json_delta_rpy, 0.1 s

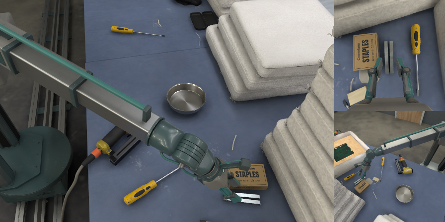R 818 -648 53, 58 -20 -79, -32 -95 0, 36. Camera 548 -975 834, 14 64 -75, 98 -21 0

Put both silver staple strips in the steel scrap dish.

{"arm": {"position": {"x": 5.0, "y": -1.5, "z": -6.4}}}
